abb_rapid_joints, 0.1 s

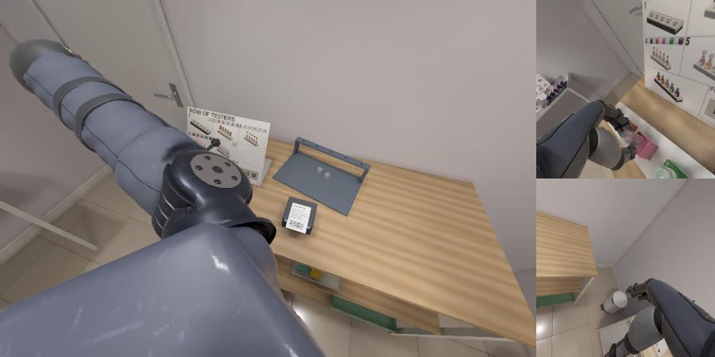R joints -51 82 99 121 95 -99 23, 352 -438 525, 0 0 -100, 100 0 0, 96, tips 15 -12 123, 21 106 124, 4 106 125, -13 107 122, -28 104 102. L joints 57 123 -121 118 -146 57 -31, 38 641 136, 0 3 -100, 49 -87 -3, 19, tips 15 -29 124, 23 -64 125, 6 -62 125, -10 -43 56, -22 -42 51. Torso joints 857. Base. Head 63 51. Camera 85 67 724, 29 56 -77, 89 -46 0
T_ROB_R: MoveAbsJ [-51.3,82.2,99.2,120.7,95.4,-99.4,23.3], vmax, fine, tool0;
T_ROB_R: g_MoveTo 96.0;
T_ROB_R: Set_thumb [14.9,-12.0,123.1];
T_ROB_R: Set_index [21.1,105.7,124.2];
T_ROB_R: Set_middle [3.9,106.3,125.3];
T_ROB_R: Set_ring [-12.6,106.7,121.6];
T_ROB_R: Set_little [-28.2,104.4,102.2];
T_ROB_L: MoveAbsJ [56.8,122.7,-120.9,117.6,-146.0,56.8,-30.9], vmax, fine, tool0;
T_ROB_L: g_MoveTo 19.2;
T_ROB_L: Set_thumb [15.1,-28.6,124.3];
T_ROB_L: Set_index [23.1,-63.6,125.1];
T_ROB_L: Set_middle [5.9,-62.0,125.1];
T_ROB_L: Set_ring [-10.3,-42.7,55.8];
T_ROB_L: Set_little [-22.0,-42.0,51.1];
Set_torso [857.4];
Set_base [0.0,0.0,0.0];
Set_head [62.7,50.7];

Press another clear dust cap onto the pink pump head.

T_ROB_R: MoveAbsJ [-51.3,82.1,99.1,120.5,95.4,-99.4,23.0], vmax, fine, tool0;
T_ROB_L: MoveAbsJ [56.1,123.6,-119.7,118.6,-145.5,57.2,-31.5], vmax, fine, tool0;
T_ROB_L: g_MoveTo 4.6;
T_ROB_L: Set_thumb [17.0,-48.4,118.3];
T_ROB_L: Set_index [21.8,-55.3,122.7];
T_ROB_L: Set_middle [5.5,-50.9,120.7];
T_ROB_L: Set_ring [-10.6,-42.1,56.2];
T_ROB_L: Set_little [-21.5,-41.4,51.9];
Set_base [0.1,0.2,0.0];
Set_head [62.5,50.7];
